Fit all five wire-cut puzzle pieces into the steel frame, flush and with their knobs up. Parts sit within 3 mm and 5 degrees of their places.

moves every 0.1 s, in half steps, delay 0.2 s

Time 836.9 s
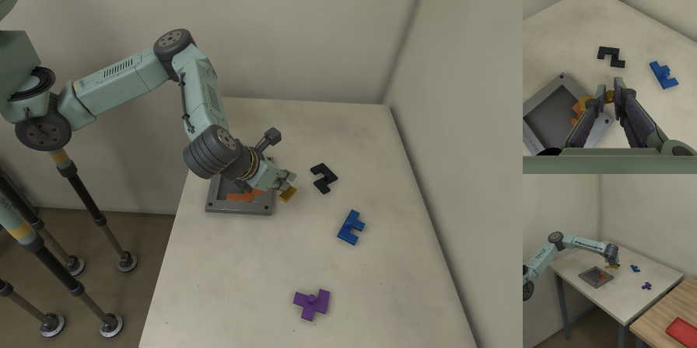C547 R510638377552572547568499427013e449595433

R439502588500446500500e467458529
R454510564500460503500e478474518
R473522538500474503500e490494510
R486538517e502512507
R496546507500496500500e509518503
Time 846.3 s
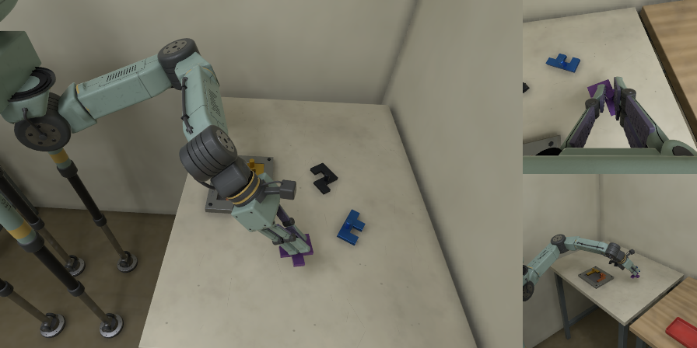C547 R516638336564575486480499402013e452600430

R460502600501430501500e489476506
R459502602501430501500e490482507
R458502603501430501500e490486510
R458500600501430501500e490490513
R458500600501430501500e491494516
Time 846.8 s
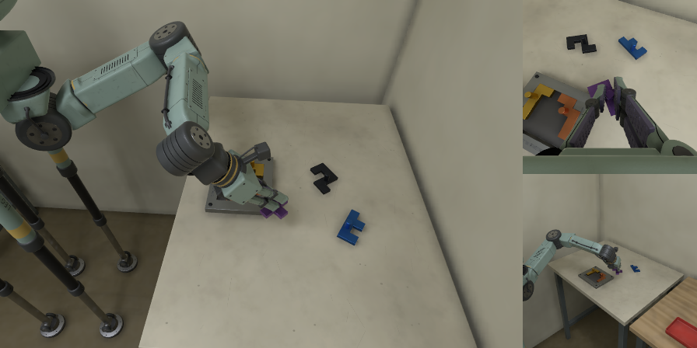C547 R506638362560576526541499409013e448593434

R462500593501436501500e486486517
R464502584501442501500e479470516
R472512562501456501500e483476512
R483524539500472500500
R492538517500486500500
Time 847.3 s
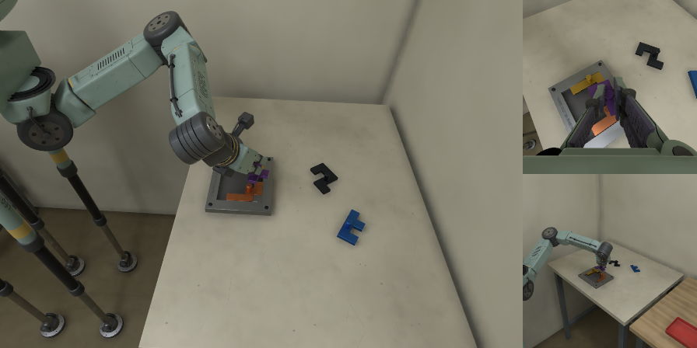C547 R495638387536576555584499446013e444588439

R497546506
R500540500
R501530499
R500516500
hold
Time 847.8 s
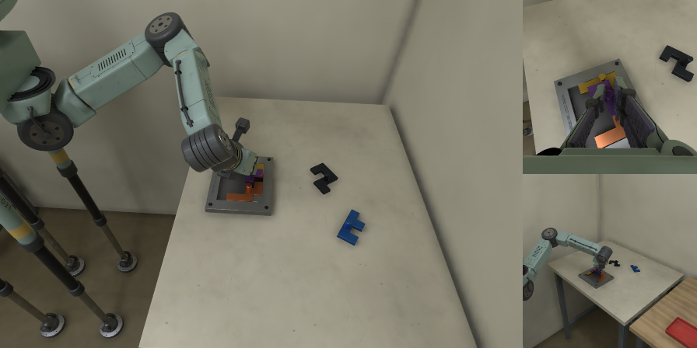C547 R493647392528575560591500458013e445591440

hold
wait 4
R499500499
R500502497
R500504497500502503500
R500508500
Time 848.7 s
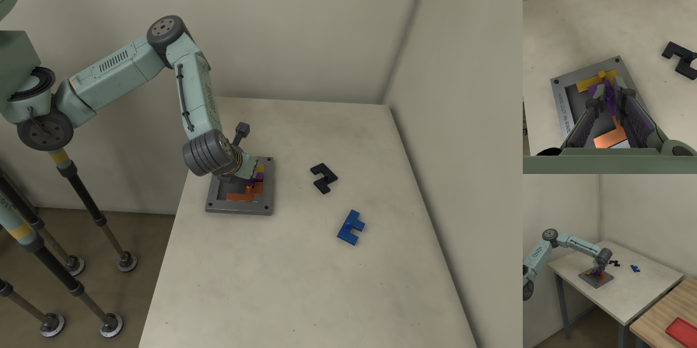C547 R493649392528576559591499458013e445593441

R500510500500500500500
R501512499
R503510500
R501508501
R500504500
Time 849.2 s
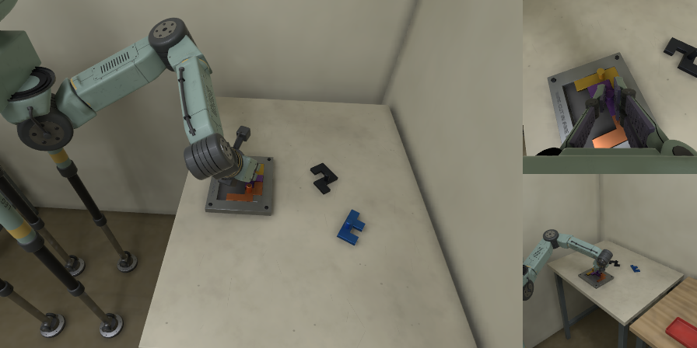C547 R493652392527576559591500458013e446594440

hold
hold
R500502500500500500517
hold
hold
hold
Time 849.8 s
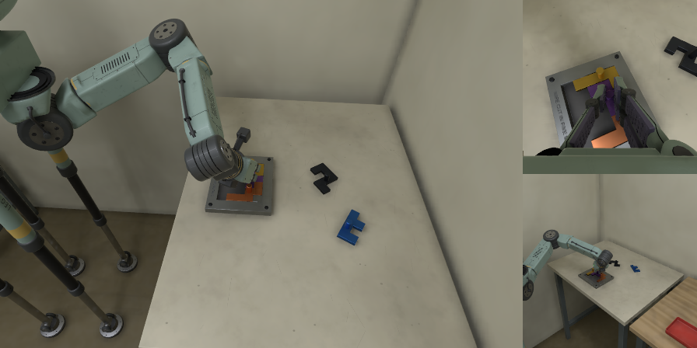C547 R493652392528576559591500458014e446595440

hold
hold
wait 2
R500486500
R503470500e493480499
R516458501500504500500e490474496
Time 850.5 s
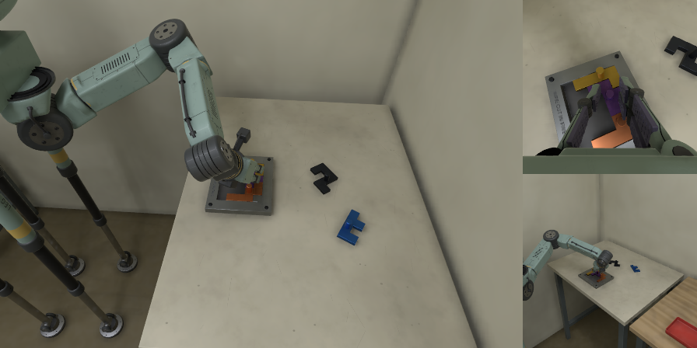C547 R493652392528576559591500458030e446595440

R534456499500510500500
R565468495499518501500
R596482492499524501500
R614498492500530500500e512508481
R621506491499534499500e515514481
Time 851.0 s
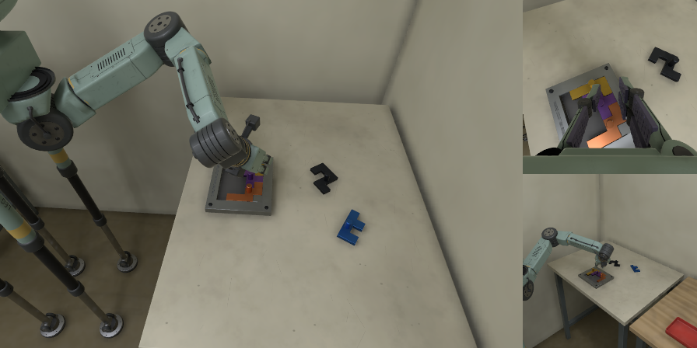C547 R501643392532576557587500451030e445590439

R619510491499534499500e516522483
R609514493499530499500e518526481
R580514493499522499500e512520487
R549510494500516497500
R524504498
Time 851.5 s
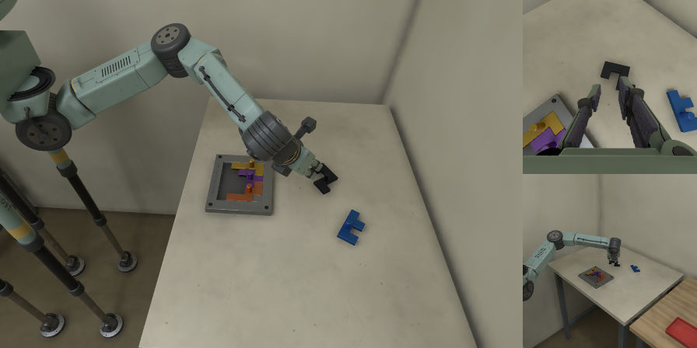C547 R531644390544577546571501430030e449595433

hold
hold
R500502500
hold
hold
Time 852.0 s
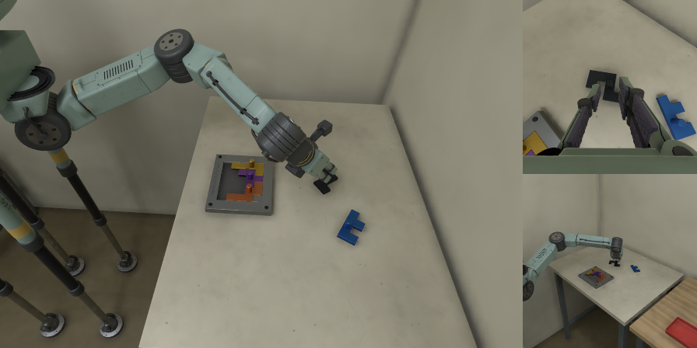C547 R538645389548577543566500425030e450597432

hold
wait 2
R507512507
R516524515
R522532521
R520532519
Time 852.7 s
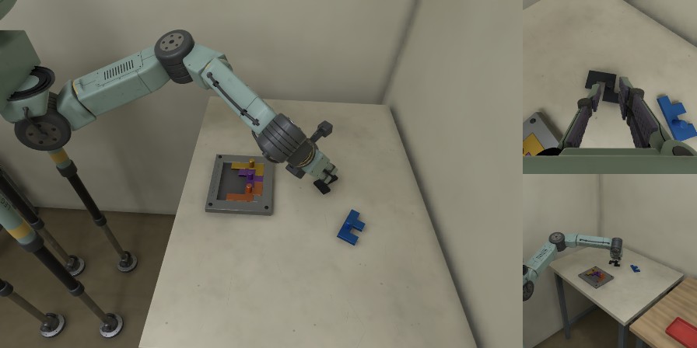C547 R539647390548577543566500425030e450598432

R515524514
R510516510
R506508505
hold
hold
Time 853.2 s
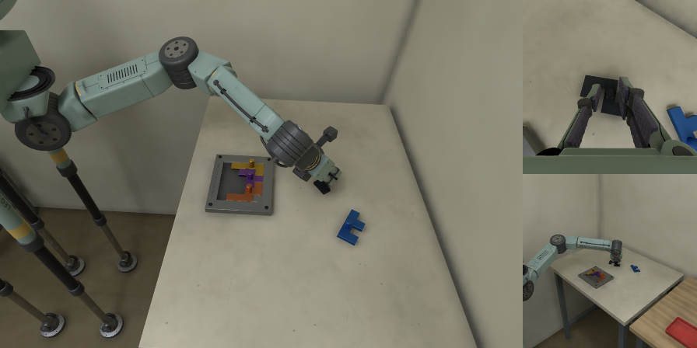C547 R543654394548577543566500425030e452602433

hold
R500500500499500501470
hold
hold
hold
hold
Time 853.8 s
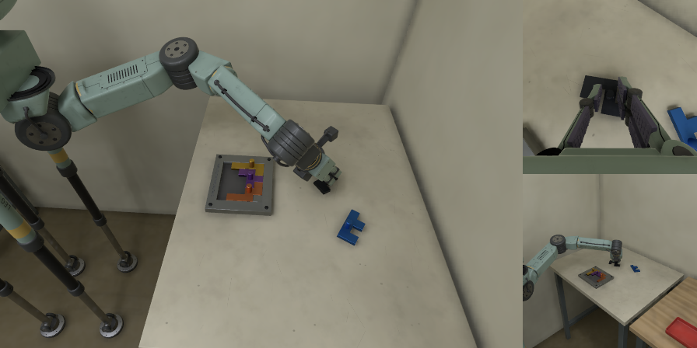C547 R543654394548577542566500425023e452602434

hold
hold
hold
hold
hold
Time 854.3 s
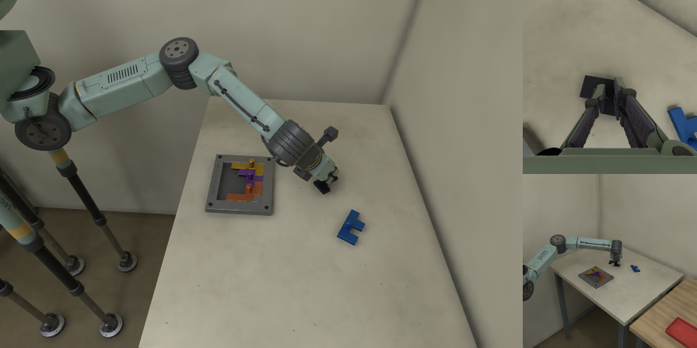C547 R543654394548577542566500425013e452602434

hold
hold
R500480500
R496456499500502500500
R479430496500506497500e482460513
R456422491501512499500e473454529
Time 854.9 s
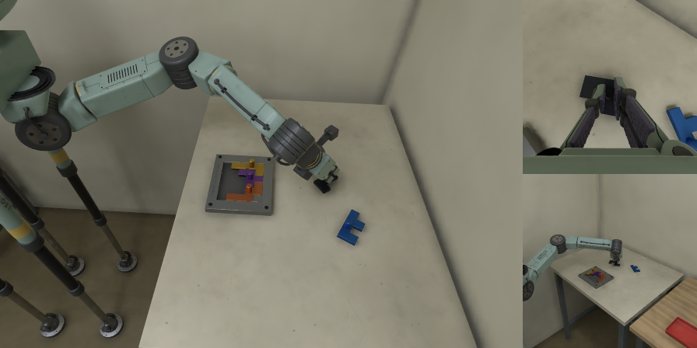C547 R543651394548577542566500425013e451602434

R423440485500522500500e468478558
R395468480500530500500
R378490478500534500500
R371494477501534501500
R369498475501536501500e450490565
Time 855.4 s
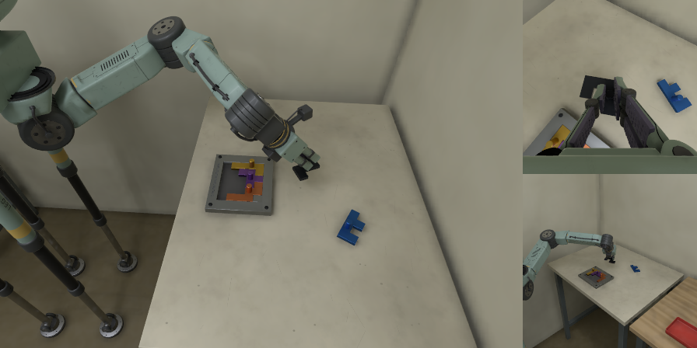C547 R524638390556576532551499414013e444595445

R369500475500536503500e451492558
R376500477500534503500e456498549
R388504479500530503500e462500541
R418514485501522501500
R449524490501514501500
